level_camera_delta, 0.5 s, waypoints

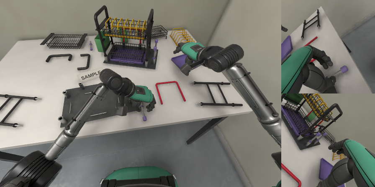R 189 343 435, 3 91 40, -35 -37 86, 96, tips 15 -12 123, 21 106 124, 4 106 125, -13 107 122, -28 104 102. L 17 457 256, 0 100 0, -98 0 -21, 25, tips 15 -27 124, 24 -67 126, 6 -67 125, -10 -40 66, -22 -39 60. Base. Head -3 45. Camera 504, 1 80 60, 100 -1 0

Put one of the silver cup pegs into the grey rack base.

R500500500t500500500r500500500 L500534500500500500501t500500500i500500500m500500500r500500500l500500500
